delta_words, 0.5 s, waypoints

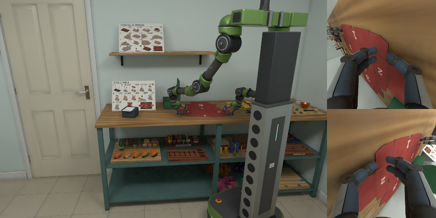R 552 637 1910, -70 70 16, -71 -70 -9, 18, tips 0 -18 145, 12 18 146, -12 18 146. L 187 636 1928, 71 70 9, -70 69 15, 18, tips 0 18 145, 12 -18 147, -12 -18 147. Base. Camera 1542, 0 30 95, 100 1 0

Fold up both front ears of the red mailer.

R left 12 away 1 tipaway 0 open 7t500493501i500500500m500500500 L right 12 near 1 tipaway 0 open 5t500505501i500500500m500500500 B500500500
